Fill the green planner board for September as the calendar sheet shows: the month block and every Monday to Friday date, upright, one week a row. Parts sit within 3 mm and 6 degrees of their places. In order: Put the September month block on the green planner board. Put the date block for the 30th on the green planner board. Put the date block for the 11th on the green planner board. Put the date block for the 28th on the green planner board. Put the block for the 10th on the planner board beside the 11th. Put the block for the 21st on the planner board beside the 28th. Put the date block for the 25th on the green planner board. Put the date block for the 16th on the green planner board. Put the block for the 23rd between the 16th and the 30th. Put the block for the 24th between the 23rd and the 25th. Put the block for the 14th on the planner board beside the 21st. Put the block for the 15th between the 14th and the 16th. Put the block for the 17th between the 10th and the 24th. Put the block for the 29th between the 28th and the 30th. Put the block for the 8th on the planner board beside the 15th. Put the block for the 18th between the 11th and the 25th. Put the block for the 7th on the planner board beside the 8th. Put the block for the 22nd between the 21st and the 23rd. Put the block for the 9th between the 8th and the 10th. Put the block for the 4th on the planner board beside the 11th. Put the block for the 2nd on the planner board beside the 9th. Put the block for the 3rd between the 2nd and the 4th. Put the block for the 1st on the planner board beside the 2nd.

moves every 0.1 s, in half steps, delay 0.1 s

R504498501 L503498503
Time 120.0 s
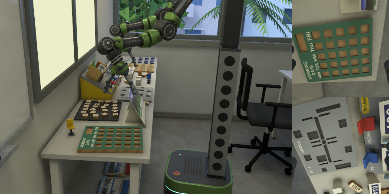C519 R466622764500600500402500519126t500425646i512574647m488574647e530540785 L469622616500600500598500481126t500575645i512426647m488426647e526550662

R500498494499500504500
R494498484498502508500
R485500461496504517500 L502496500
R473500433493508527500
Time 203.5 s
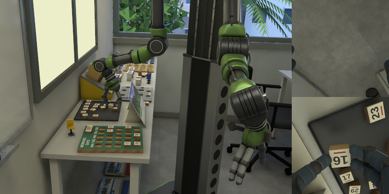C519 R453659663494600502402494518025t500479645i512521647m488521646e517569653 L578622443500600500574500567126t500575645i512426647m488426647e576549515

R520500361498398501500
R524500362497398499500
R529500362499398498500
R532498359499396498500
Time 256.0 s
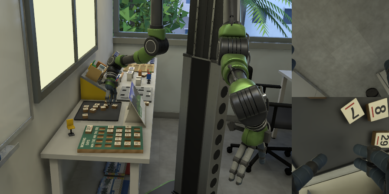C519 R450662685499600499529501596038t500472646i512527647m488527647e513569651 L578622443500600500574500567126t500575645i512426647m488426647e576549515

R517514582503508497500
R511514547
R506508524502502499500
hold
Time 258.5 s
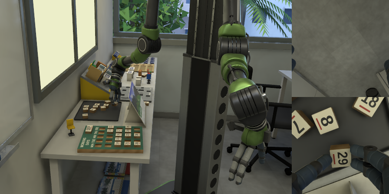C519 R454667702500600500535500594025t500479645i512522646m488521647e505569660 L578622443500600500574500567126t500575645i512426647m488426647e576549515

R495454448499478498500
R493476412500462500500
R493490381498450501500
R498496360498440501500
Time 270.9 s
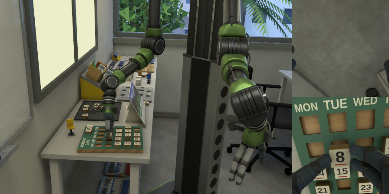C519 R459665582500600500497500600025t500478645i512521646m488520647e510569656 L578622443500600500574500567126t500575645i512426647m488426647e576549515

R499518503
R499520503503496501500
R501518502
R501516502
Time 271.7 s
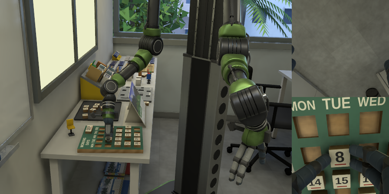C519 R458671582499600502494498600025t500478645i512521646m488520646e507569653 L578622443500600500574500567126t500575645i512426647m488426647e576549515

hold
R501500502t500507498i500494498m500494498
Rt500502499i500498499m500498499
Rt500499500i500501500m500501500
Rt500498500i500502500m500502500
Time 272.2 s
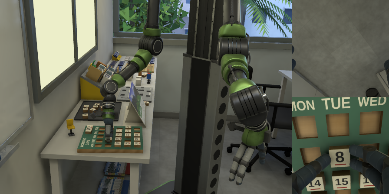C519 R458671582499600502494498600026t500478645i512521646m488520646e507569653 L578622443500600500574500567126t500575645i512426647m488426647e576549515

Rt500498500i500502500m500502500
Rt500498500i500502500
R499496503t500499500m500501500
R499484503m500502500
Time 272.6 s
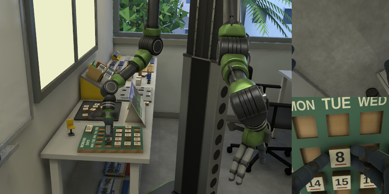C519 R458671582499600502494498600031t500475645i512524646m488523646e507569653 L578622443500600500574500567126t500575645i512426647m488426647e576549515

R500468504t500497500i500503500m500504500
R500452511500498500500
R499444524500492500500
R495456554502478499500
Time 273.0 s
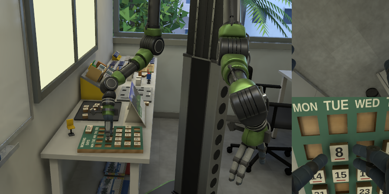C519 R458665583499600502493498600037t500472645i512526646m488526646e509569655 L578622443500600500574500567126t500575645i512426647m488426647e576549515

R489474587502462499500
R483490620501446497500
R482498642499436498500
R481500656499430498500
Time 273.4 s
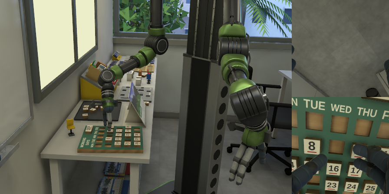C519 R456661598499600502470498595038t500472645i512527646m488527646e515569659 L578622443500600500574500567126t500575645i512426647m488426647e576549515

R481502662499428498500
R481502662501426497500
R479502663501426497500
R479502663502428499500
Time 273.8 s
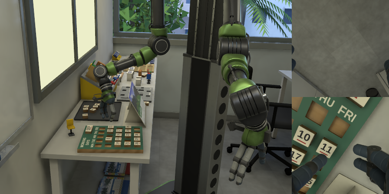C519 R453661625499600500433499574038t500472645i512527646m488527646e518569657 L578622443500600500574500567126t500575645i512426647m488426647e576549515

R480504665502428499500
R482504664504428500500
R480502665505426502500
R480502665504426500500
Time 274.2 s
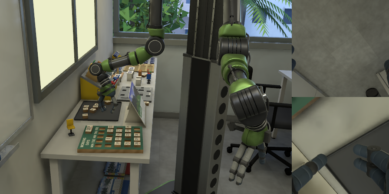C519 R449662652498600500408498540038t500472645i512527646m488527646e513569655 L578622443500600500574500567126t500575645i512426647m488426647e576549515

R480502665504426498500
R480502665505426496500
R480502665505426496500
R478502665505426496500
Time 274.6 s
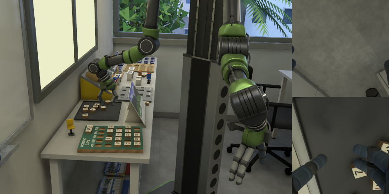C519 R446662679498600499400498498038t500472645i512527646m488527646e505569656 L578622443500600500574500567126t500575645i512426647m488426647e576549515

R479502663503426497500
R481502656504430498500
R482504644504436498500
R486508610504450500500
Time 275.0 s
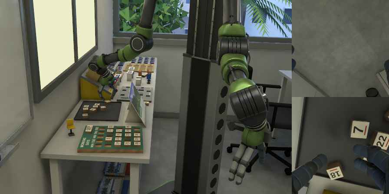C519 R443663706500600499409499458038t500472645i512527646m488527646e495568662 L578622443500600500574500567126t500575645i512426647m488426647e576549515

R489512576503464501500
R493510540
R497506519
hold
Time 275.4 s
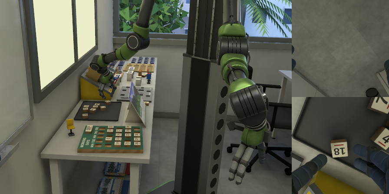C519 R441664718500600499419499441038t500472645i512527646m488527646e490567667 L578622443500600500574500567126t500575645i512426647m488426647e576549515

hold
hold
R501510502
R501520502
R501532502
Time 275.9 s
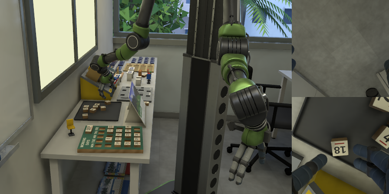C519 R441665719500600500420500440038t500472645i512527646m488527646e490566668 L578622443500600500574500567126t500575645i512426647m488426647e576549515

R501536502
R501532502
R501526502t500504500i500497500m500496500
R503518501i500496500m500495500
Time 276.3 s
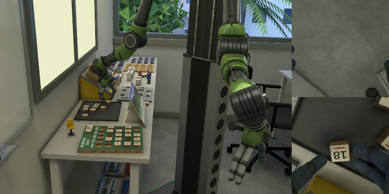C519 R441670719500600500420500440038t500472645i512527646m488527646e486565670 L578622443500600500574500567126t500575645i512426647m488426647e576549515

R501510502t500504500i500496500
Rt500504500i500496500m500495500
Rt500504500i500496500m500495500
Rt500501500i500496500m500495500
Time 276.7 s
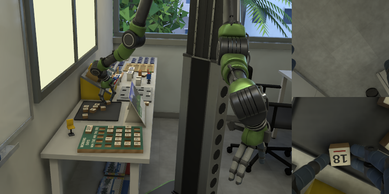C519 R441673719500600500420500440029t500476645i512523646m488522646e484564671 L578622443500600500574500567126t500575645i512426647m488426647e576549515

Rt500501500i500499500m500499500
R500492500t500506498i500497499m500496498
R500478500t500511496i500494498m500494497
R502450499t500511496i500493498m500492497
R505430496500498500500
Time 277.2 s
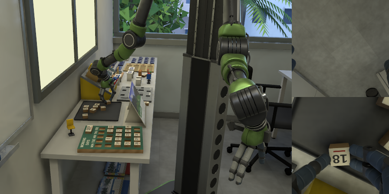C519 R441672719500600500420500440026t500478645i512521646m488520646e485565670 L578622443500600500574500567126t500575645i512426647m488426647e576549515

R510428476500494500500i500492498
R516438454500488500500
R524454418500478500500
R533466387500468500500
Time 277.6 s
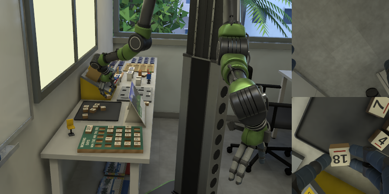C519 R442660715500600500422500438025t500478645i512521646m488520646e495568664 L578622443500600500574500567126t500575645i512426647m488426647e576549515

R540472362500462500500
R544476351500460500500
R545478349500458500500
R545482349498458501500
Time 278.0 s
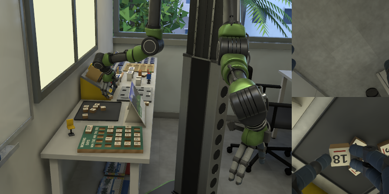C519 R447655694500600501436501423025t500478645i512521646m488520646e513569654 L578622443500600500574500567126t500575645i512426647m488426647e576549515

R543486350497458499500
R543490350497458499500
R541492350497458499500
R542496352496458500500
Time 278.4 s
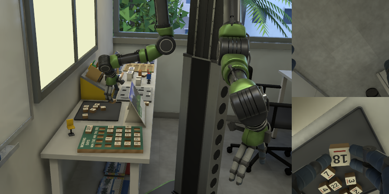C519 R455652667500600501457501410025t500478645i512521646m488520646e528567656 L578622443500600500574500567126t500575645i512426647m488426647e576549515

R542502352496460500500
R542510352496460500500
R543522354497460499500
R541534359497460499500
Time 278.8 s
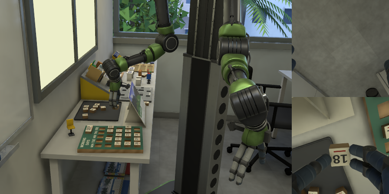C519 R462652642500600501480501402025t500478645i512521646m488520646e528567666 L578622443500600500574500567126t500575645i512426647m488426647e576549515

R534544379497466499500
R527552409497474499500
R515552444
R508548473
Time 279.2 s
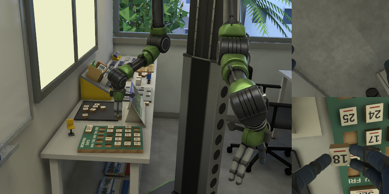C519 R468658621500600501500501400025t500478645i512521646m488520646e517568665 L578622443500600500574500567126t500575645i512426647m488426647e576549515

R503532492
hold
hold
hold
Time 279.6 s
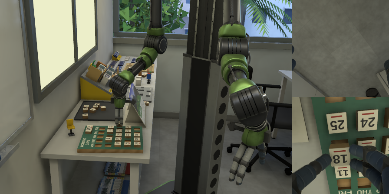C519 R469665617500600500503500400025t500478645i512521646m488520646e514569662 L578622443500600500574500567126t500575645i512426647m488426647e576549515

hold
R498504501500498500500
R498510501500496500500
R498516501
R499520503
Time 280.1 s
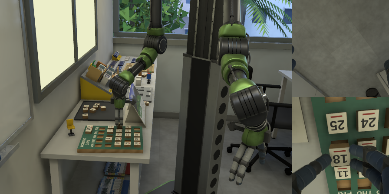C519 R469665617500600500504500400025t500478645i512521646m488520646e513569661 L578622443500600500574500567126t500575645i512426647m488426647e576549515

R501518502500498500500
R501516502
R501512502
R499510503
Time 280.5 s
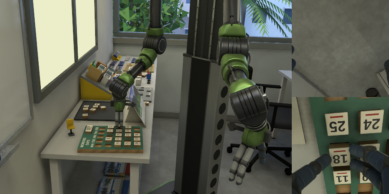C519 R469669617500600500505500400025t500478645i512521646m488520646e512569660 L578622443500600500574500567126t500575645i512426647m488426647e576549515

hold
hold
hold
Rt500507499i500493498m500494499
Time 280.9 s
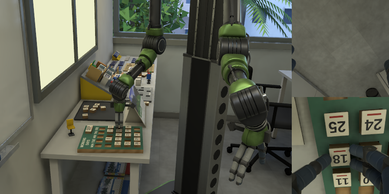C519 R469670617500600500505500400025t500478645i512521646m488520646e512569659 L578622443500600500574500567126t500575645i512426647m488426647e576549515

Rt500502499i500498499m500498499
Rt500499500i500501500m500501500
Rt500498500i500502500m500502500
Ri500502500m500502500
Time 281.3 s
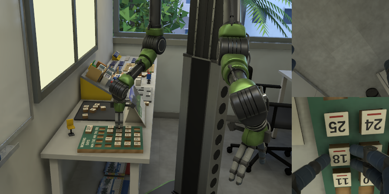C519 R469670617500600500505500400028t500477645i512522646m488521646e512569659 L578622443500600500574500567126t500575645i512426647m488426647e576549515

hold
R501498502i500502500m500502500
R501486502
R499472503t500498500i500504500m500504500
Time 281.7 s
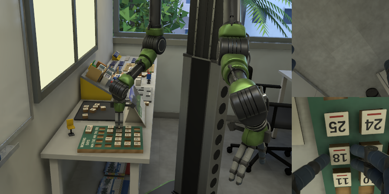C519 R469670617500600500505500400030t500476645i512523646m488523646e512569659 L578622443500600500574500567126t500575645i512426647m488426647e576549515

R494456507
R484448513t500497500m500503500
R460458530500498500500
R438476548500496500500
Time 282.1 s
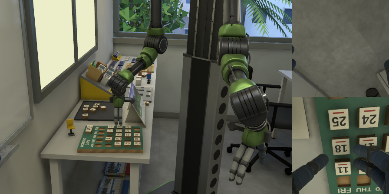C519 R467663618500600500505500400036t500473645i512526646m488526646e514569662 L578622443500600500574500567126t500575645i512426647m488426647e576549515

R415492571500494500500
R400498588500492500500
R399502605500492500500t500499500
R404502618501492502500
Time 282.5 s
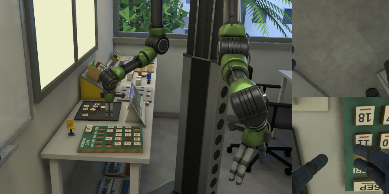C519 R453661629501600500509499400037t500473645i512527646m488527646e516569661 L578622443500600500574500567126t500575645i512426647m488426647e576549515

R418504630501492502500
R432504637501492502500
R448504644501490502500
R461504649503490503500
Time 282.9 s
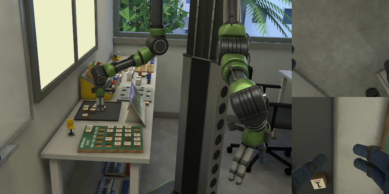C519 R439661651501600499513498401038t500472645i512527646m488527646e515569657 L578622443500600500574500567126t500575645i512426647m488426647e576549515

R477504653503490503500
R490504652503492503500
R504504644503494501500
R512506627503494501500
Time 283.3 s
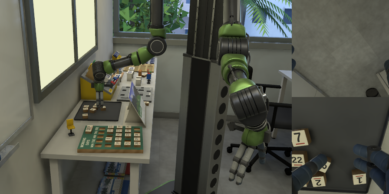C519 R435662676501600499519499402038t500472645i512527646m488527646e515569655 L578622443500600500574500567126t500575645i512426647m488426647e576549515

R512510597
R512514564503496501500
R506512534
R504506516
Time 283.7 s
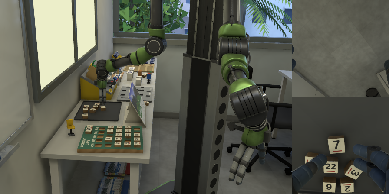C519 R437664691500600500521500402038t500472645i512527646m488527646e514569653 L578622443500600500574500567126t500575645i512426647m488426647e576549515

hold
hold
hold
R501512502
R501524502
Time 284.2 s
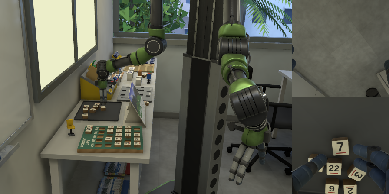C519 R437664692500600500522500402038t500472645i512527646m488527646e514569653 L578622443500600500574500567126t500575645i512426647m488426647e576549515

R501534502
R501536502
R501532502
R501526502t500503500i500496500m500497500
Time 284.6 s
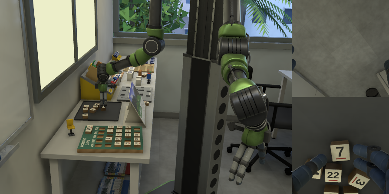C519 R437670692500600500522500402038t500472645i512527646m488527646e512569654 L578622443500600500574500567126t500575645i512426647m488426647e576549515

R501518502t500504500m500496500
R501512502i500496500m500496500
Rt500504500i500496500m500496500
Rt500504500i500496500m500496500
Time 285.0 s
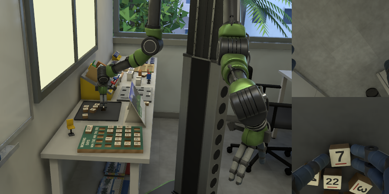C519 R437673692500600500522500402031t500475645i512523646m488523646e510569655 L578622443500600500574500567126t500575645i512426647m488426647e576549515

R499500503t500504500i500496500m500496500
R499498503t500500501i500499500m500500501
R501486502t500504499i500497499m500497499
R501470502t500508497i500494498m500494498
R502446499498502501500t500511496i500493498m500492497
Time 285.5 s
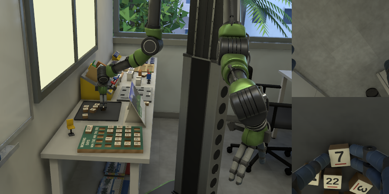C519 R437672692500600500522500402028t500477646i512521647m488522647e510569655 L578622443500600500574500567126t500575645i512426647m488426647e576549515

R503428492500508500500i500493498
R508436473500522500500t500510497i500491498m500491498
R511454448500542500500
R516478413497568499500
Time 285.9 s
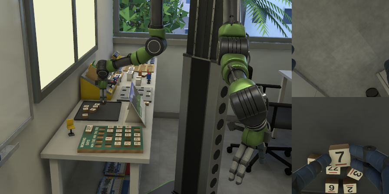C519 R437662691500600500517501401026t500478645i512521646m488521646e515569653 L578622443500600500574500567126t500575645i512426647m488426647e576549515

R519490386497592499500
R523496364499608498500
R526498357500614500500
R528498356497616503500
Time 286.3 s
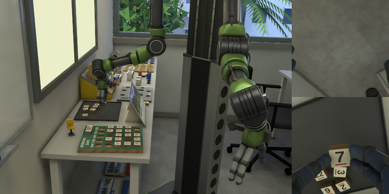C519 R440659673499600500469499405025t500478645i512521647m488521647e514569655 L578622443500600500574500567126t500575645i512426647m488426647e576549515

R529498358494614507500
R531498361490612506500
R529500362489612505500
R527498363491612499500
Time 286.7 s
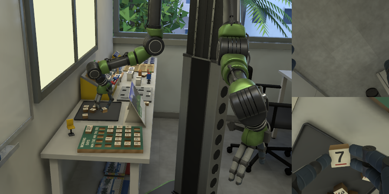C519 R445659648494600500417495445025t500478645i512521647m488521647e511569655 L578622443500600500574500567126t500575645i512426647m488426647e576549515

R526498361492612492500
R525498359493612488500
R526500357495614487500
R528498354496616491500
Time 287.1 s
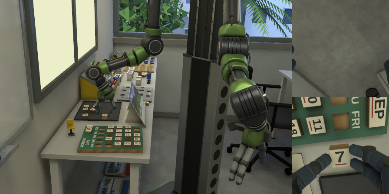C519 R449659624495600501400495507025t500478645i512521647m488521647e508569655 L578622443500600500574500567126t500575645i512426647m488426647e576549515

R529498351495620493500
R530498351495622498500
R530498351495620498500
R527498358496614500500
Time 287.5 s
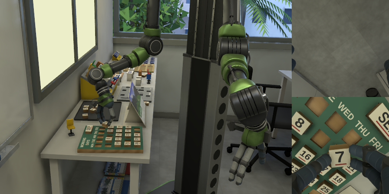C519 R453659599499600502427498569025t500478645i512521647m488521647e508569654 L578622443500600500574500567126t500575645i512426647m488426647e576549515

R526498370494604500500
R519508396494584500500
R513518423494562500500
R507530456496538502500
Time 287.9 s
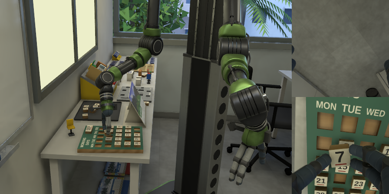C519 R458659577500600502480498598025t500478645i512521647m488521647e507569653 L578622443500600500574500567126t500575645i512426647m488426647e576549515

R502534480
R500526496
R500512500
hold
